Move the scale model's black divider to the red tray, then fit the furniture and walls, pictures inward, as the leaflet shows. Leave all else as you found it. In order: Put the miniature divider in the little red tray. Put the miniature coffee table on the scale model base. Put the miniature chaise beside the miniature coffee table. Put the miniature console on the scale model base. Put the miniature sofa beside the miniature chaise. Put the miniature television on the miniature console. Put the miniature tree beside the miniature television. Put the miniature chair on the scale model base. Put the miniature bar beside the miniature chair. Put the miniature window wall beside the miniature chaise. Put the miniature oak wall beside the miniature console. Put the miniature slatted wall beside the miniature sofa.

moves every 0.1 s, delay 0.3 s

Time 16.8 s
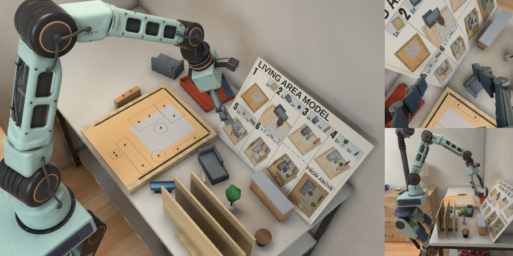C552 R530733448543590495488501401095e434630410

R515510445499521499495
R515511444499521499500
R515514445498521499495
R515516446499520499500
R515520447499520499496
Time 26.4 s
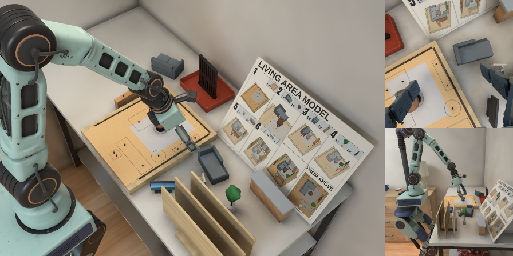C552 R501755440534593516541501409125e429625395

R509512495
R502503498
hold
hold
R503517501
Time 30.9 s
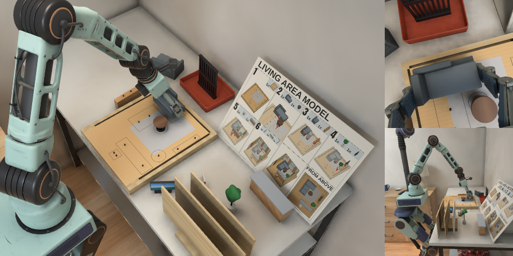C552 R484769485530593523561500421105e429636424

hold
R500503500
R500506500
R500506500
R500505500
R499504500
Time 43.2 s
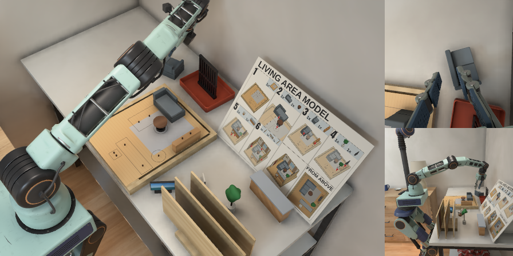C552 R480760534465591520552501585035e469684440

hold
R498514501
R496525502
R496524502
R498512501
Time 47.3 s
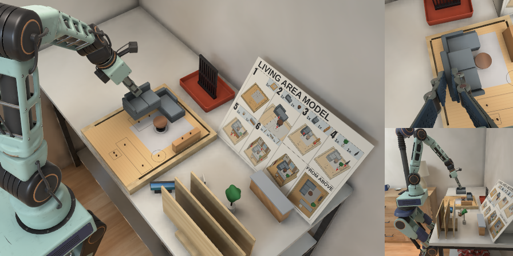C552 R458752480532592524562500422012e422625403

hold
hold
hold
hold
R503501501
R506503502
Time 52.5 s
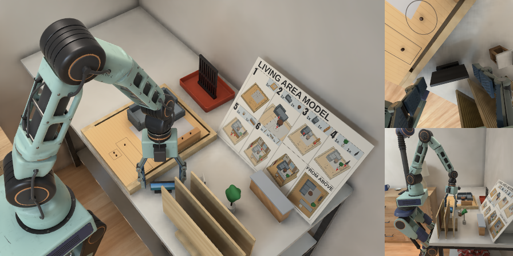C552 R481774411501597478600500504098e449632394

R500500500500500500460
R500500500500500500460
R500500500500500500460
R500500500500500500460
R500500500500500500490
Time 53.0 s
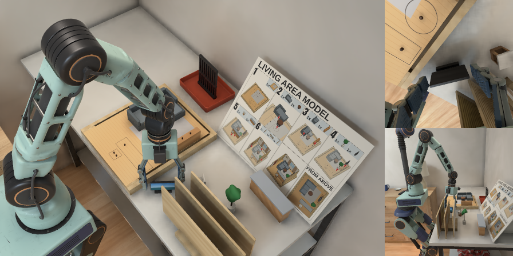C552 R481775411501598478600500504084e449632394

R500500500500500500490
R500500500500500500490
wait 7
R500491500500505500500
R500481501500511500500
R502474504500519500500
R503474507500526500500
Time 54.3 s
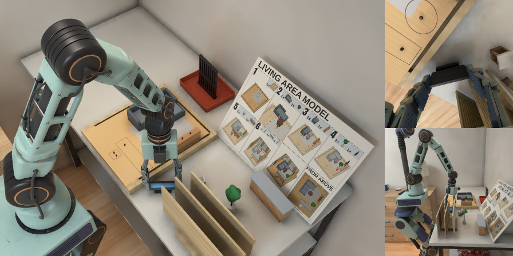C552 R481773411500597478600500501073e448631393

R504475510499531500500
R505478512499532501500
R506481514500532501500
R507483515500532500500
R507485515500532500500
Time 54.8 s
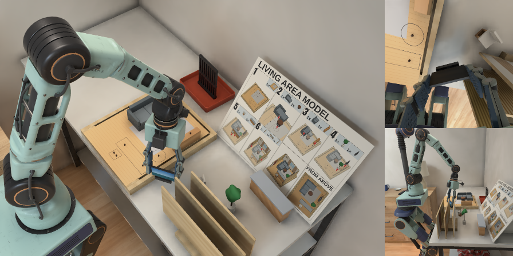C552 R483760416490597480589499454073e443628391

R507487516500532500500
R508489517500532500500e506502499
R508490518500532500500
R508491518501532500500
R508492519501532499500
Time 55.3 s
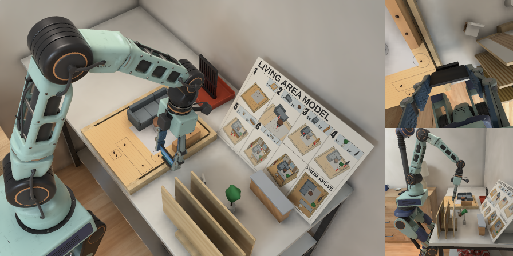C552 R487752424480597489547499412073e445629392

R509493519500532499500
R510495519500533500500
R510496521500532500500
R510497522500532500500
R511499523500532500500
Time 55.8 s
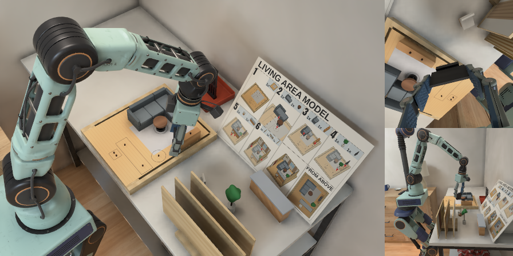C552 R491748433478598501494499400073e446630393

R512502523501532499500
R510508522501529499500
R508512519500526500500
R506512511500518500500
R503510505501510499500
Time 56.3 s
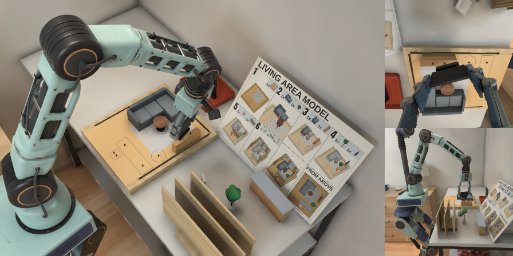C552 R497748447483597514434499424073e448632398

R500506501500505499500
hold
R501499500500500500500
hold
R500500500
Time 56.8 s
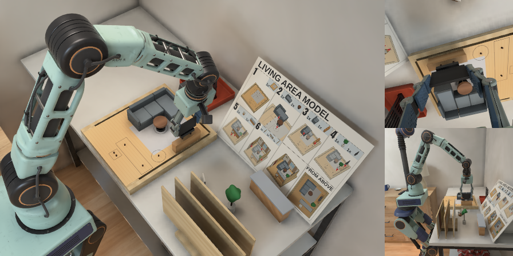C552 R499752450486598517421499439073e449633400

R500504500
R500506500
R500506500
R500505500
R500504500
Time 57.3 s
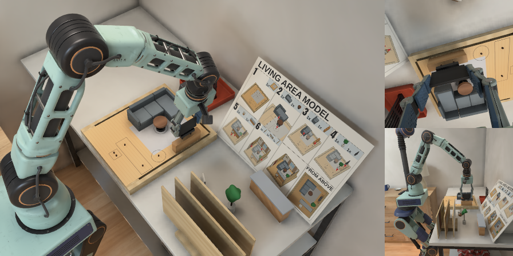C552 R499754450486598517421499438073e450633400

R500504500
R500504500
R500505500
hold
hold
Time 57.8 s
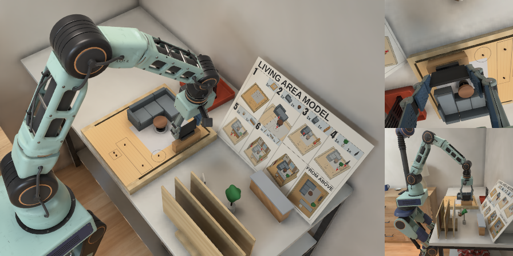C552 R499756450486598517421499438073e450634401

R500501500500500500515
hold
hold
hold
R500497500
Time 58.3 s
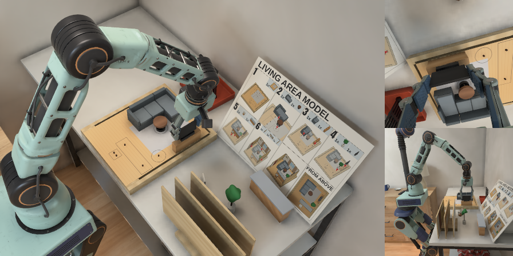C552 R499757450486598517421500438080e451634401

R501486499
R503474496499500499494
R508464485494500495500
R514461474488500491485
R519470463484500487500
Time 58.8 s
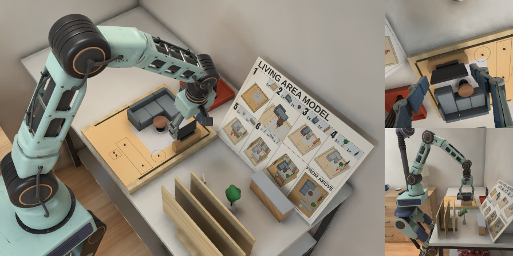C552 R500751449487598517421500439088e448632399

R523483454481500485490
R525494451479500484500
R526502450479500484490
R526513452480499484500e502503507
R525522455482499486497
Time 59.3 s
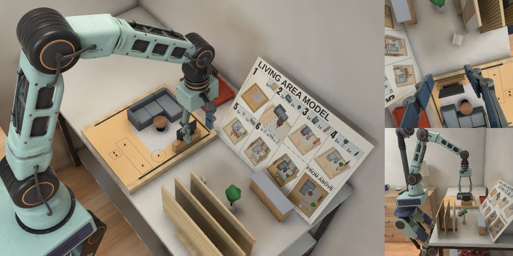C552 R510738428510599488421500439065e437627397

R520528467488500491500
R514530480494500495500
R507520490
hold
hold
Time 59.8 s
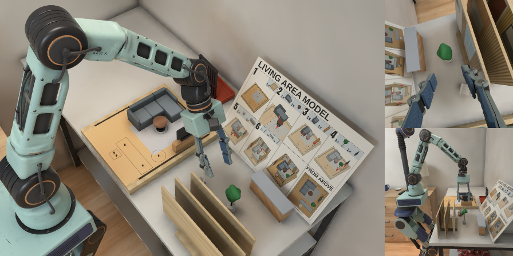C552 R521749408528589464421500439056e442631403

hold
R505517494
R511534486
R515546481
R516548481
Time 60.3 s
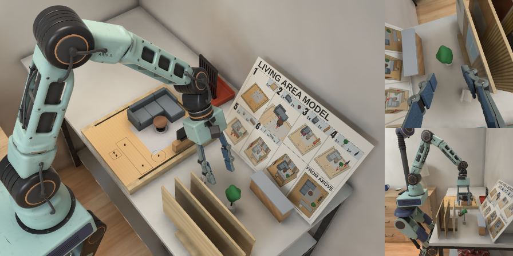C552 R523753407529588463421501439056e444632405

R514543482
R511533487
R506520492
R503510496500499500460
R501503498500500500460
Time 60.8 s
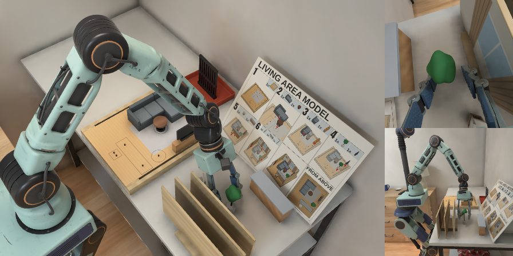C552 R530776397529588463421500439056e459644413

R501500500500500499460
R500500500500500499460
R500500500500500500467
hold
hold
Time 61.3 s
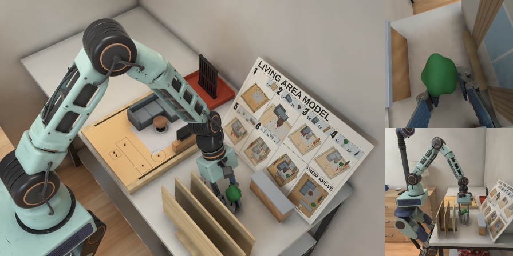C552 R531779396529588463421501438025e460646414

hold
R500488500
R500473500
R500456500
R499445500e475472471
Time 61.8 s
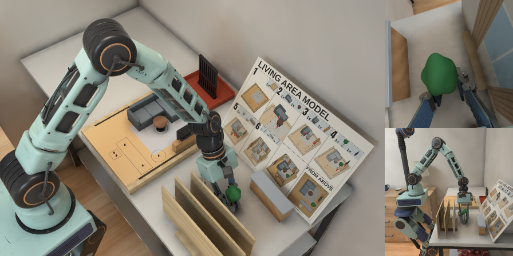C552 R531777396529588463421500438025e459645413

R495440504
R489441508
R475452520500499501500
R462465530
R454478535499499500500
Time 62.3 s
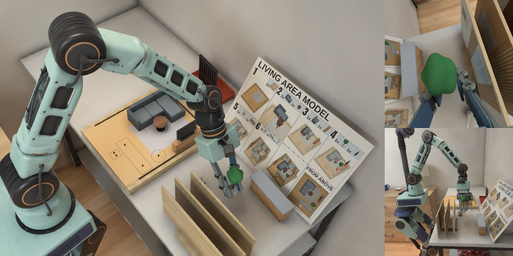C552 R529749398530588464421501438025e444631400

R450489539
R449498540499499501500
R449505540
R449513539500499501500
R452520537500498501500
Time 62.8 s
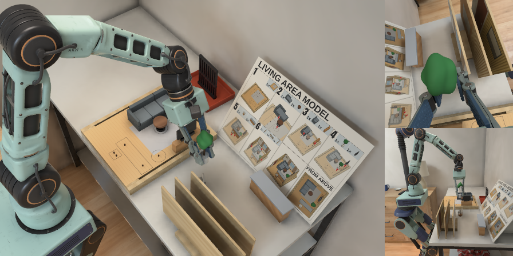C552 R508737414531588464423501437025e430625396

R456531534
R461540530500499501500
R473546521
R485547511
R494538504e513513523
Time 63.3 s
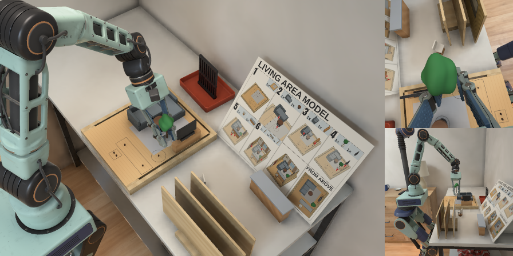C552 R481750436531588464424500434025e427628407

R498525501
R500511500
R500503500501499500500
hold
hold
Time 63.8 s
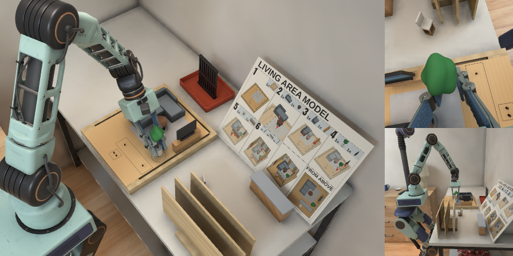C552 R477767439531588464425500434025e432634419

R500503500
R500506500
R500507500
R500505500
R500504500
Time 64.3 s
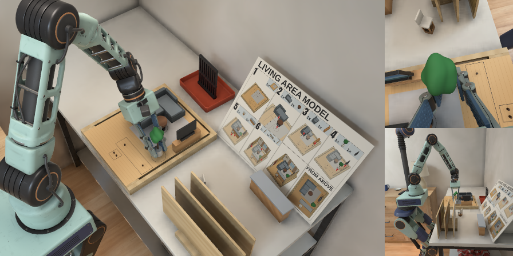C552 R477768439531588465425500434025e432634419

R500504500
R500505500
R500504500
R500503500
hold
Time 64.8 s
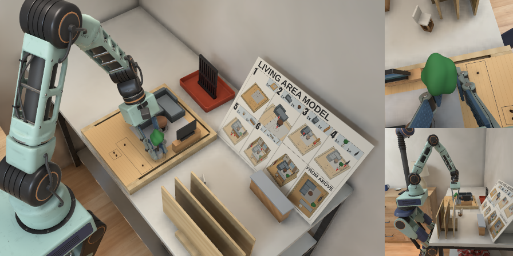C552 R477771439531588465425500434025e433636421

hold
R500502500500500500525
hold
hold
hold
hold
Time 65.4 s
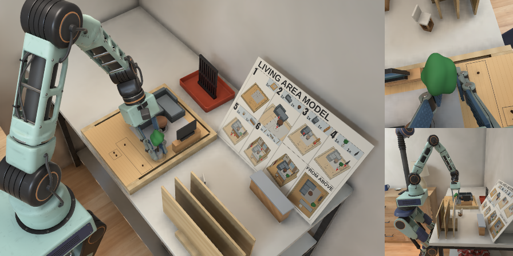C552 R477772439532588465425500434032e433636422

hold
R498494502
R494484506
R490471512
R486460517
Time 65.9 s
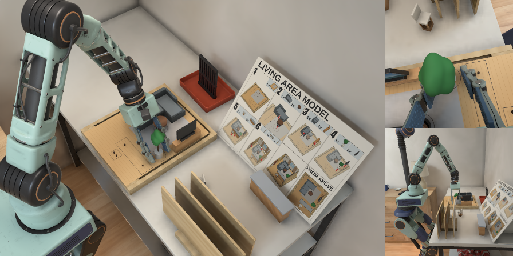C552 R476771439531588465425500434050e432636421

R484453518500501500500
R484449518500502501500
R497454507501504502500
R519464488504508504500
R536475472506512505503
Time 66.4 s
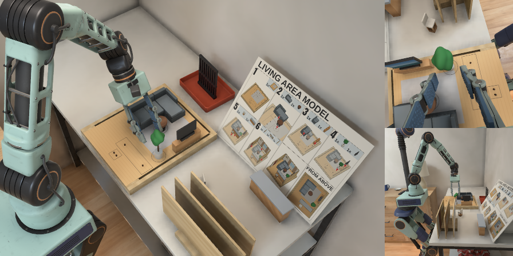C552 R469749447531589465424501435050e425628411

R542486466507514505500
R542496466507514505500
R543503465508515505500
R541510465509515504500
R540518466509515503500
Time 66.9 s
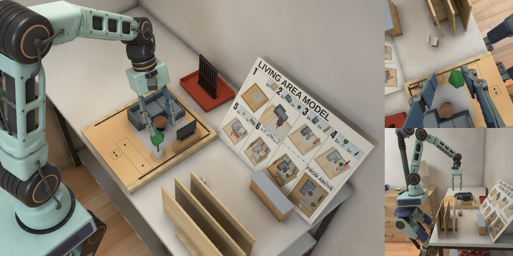C552 R486738434516594471412500452053e426625398

R535527470509514503500
R530537474509513502503
R521540481507511501500
R511537489505508500500
R504526496503504499500
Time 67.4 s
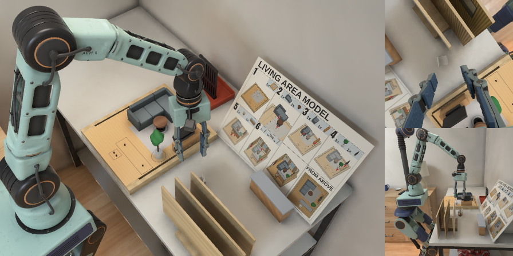C552 R506750418503599485403499477054e440628398

R500512499
hold
R500499500500500500500
hold
R500500500
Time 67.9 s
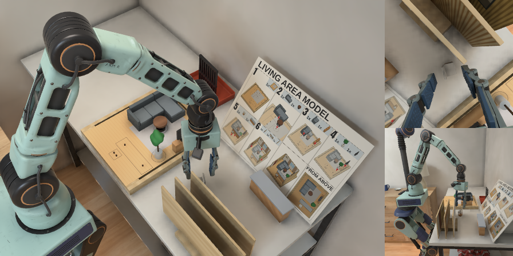C552 R509761414502599490401500485056e447632400

R499508500
R500523499e514508503
R500531499
R501529498
R500521499
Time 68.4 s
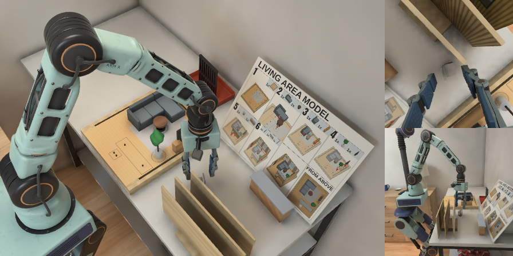C552 R509765414502599490401500485056e450633401

R500513499
R500505499
R500502500
hold
R500500500
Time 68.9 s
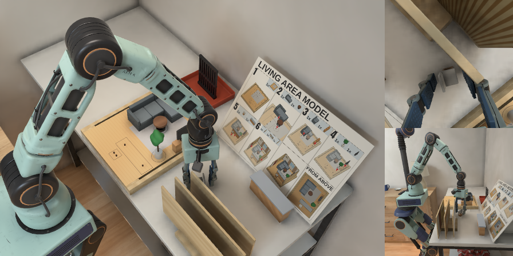C552 R509775414502599490401500485056e455638403

R500499500500500500460
R500500500500501500460
R500500500500501500460
R500500500500500500460
R500500500500499500469
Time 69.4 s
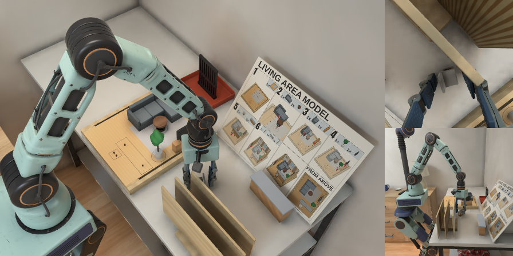C552 R509775414502599490401500485044e455638403

R500500500
hold
hold
R500487500
R500472500
R499455500
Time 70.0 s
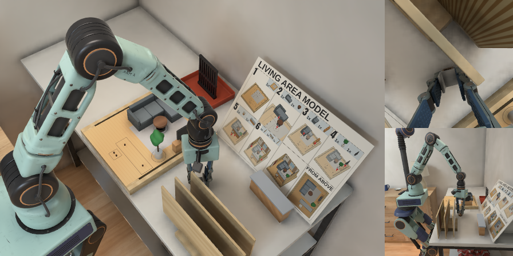C552 R509775414502599490401500485028e455638403

R500445500
R500438501
R499439501500499501500
R493447503500490501500
R485460505499480501500
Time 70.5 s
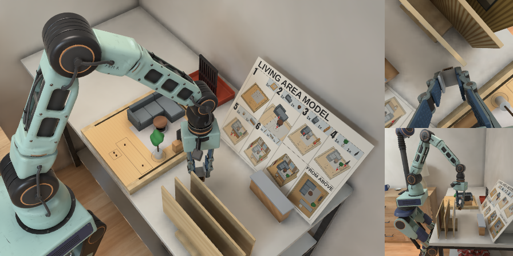C552 R509754414502599490401501485028e442629396

R477474508499473500500
R473486511500469500500
R472493511500468501500
R474495510499468501500
R475497510500468501500
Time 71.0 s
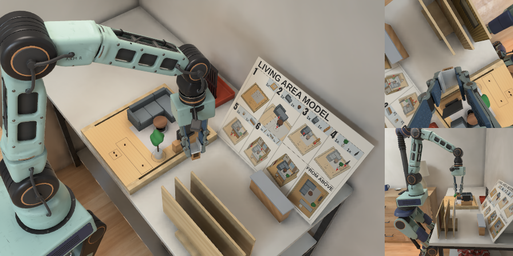C552 R501732417506599491411501454028e425623387

R475499510500468501500
R476500510500468501500
R477500509500468500500
R477501509500468500500
R477502509500467501500
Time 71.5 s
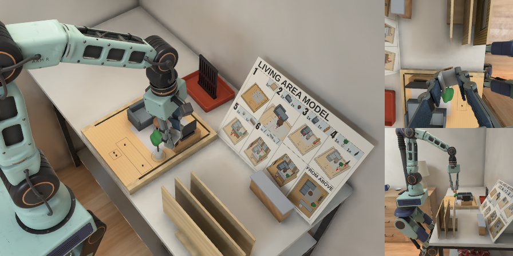C552 R487730422509599495453500412028e415621381

R478504509500467501500
R478505508500468501500
R478505508500468500500
R479505509500468500500
R479506508500468500500
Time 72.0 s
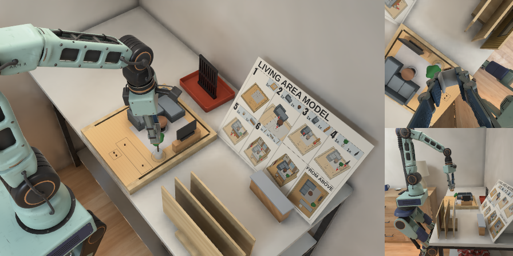C552 R475732427510599501513500401028e408621376

R480507508500468501500
R480508508500467501500
R479510508500468500500
R480511508500468500500
R480512507500468500500
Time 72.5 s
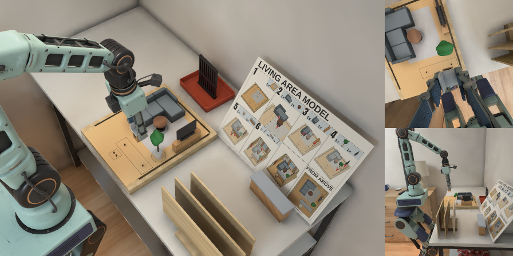C552 R463735432508599507567499426028e405621373

R481515507500467501500
R481517507500467501500
R483518507501468500500
R483520506501468500500
R485523505500468500500
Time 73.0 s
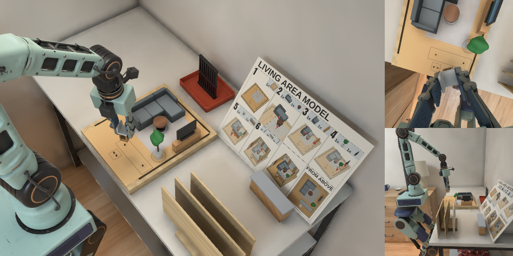C552 R453742436503599510598499478028e407621374

R487526505500468500500
R490528504500470500500
R493529502500473500500
R496523501501480500500
R498515501501487500500
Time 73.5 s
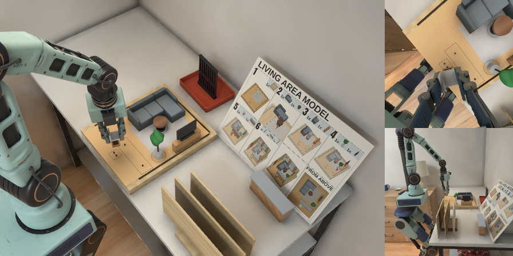C552 R445755439497599510593499537028e414621384

R500507500
R500502500500498500500
hold
R500500500
hold
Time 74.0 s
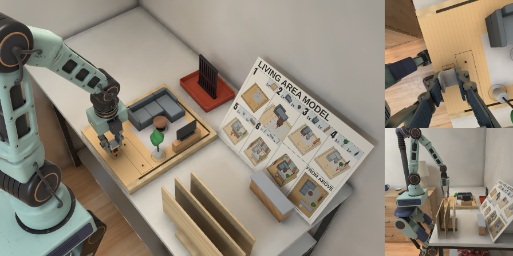C552 R443764440494599509579499561028e418622392

R500504500
R501507501
R501507501
R500505500
R500504500
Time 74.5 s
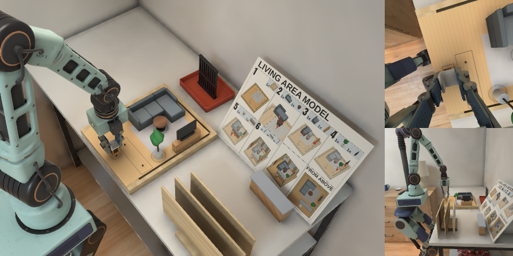C552 R443765440494599509579499561028e419623393

R500504500
R500504500
R500504500
R500503500
hold
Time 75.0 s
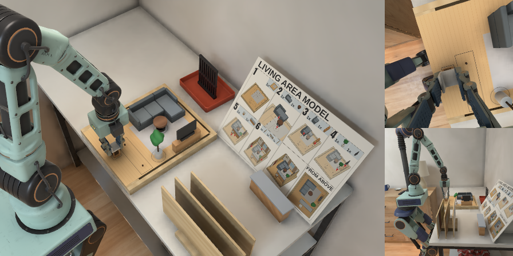C552 R443768440494599509579499561028e421623396

hold
R500502500500500500516
hold
hold
hold
